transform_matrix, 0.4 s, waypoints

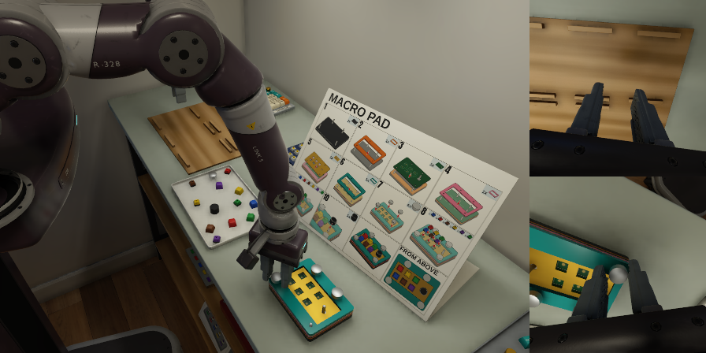R 470 -207 45, -1 0 -100, -75 66 1, 28. L 365 441 120, -1 -1 -100, -15 99 0, 36. Base. Camera 321 -674 683, 20 75 -63, 96 -27 -1
right matrix: -0.657 -0.754 -0.009 0.470 -0.754 0.657 0.003 -0.207 0.004 0.009 -1.000 0.045; gripper: 0.028
left matrix: -0.989 -0.148 -0.007 0.365 -0.148 0.989 -0.005 0.441 0.007 -0.004 -1.000 0.120; gripper: 0.036
base: 0.000 0.000 0.000

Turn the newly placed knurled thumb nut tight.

right matrix: 0.221 -0.975 -0.012 0.469 -0.975 -0.221 0.003 -0.207 -0.006 0.012 -1.000 0.046
left matrix: -0.989 -0.148 -0.004 0.365 -0.148 0.989 -0.008 0.441 0.005 -0.008 -1.000 0.120
base: 0.000 0.000 0.001
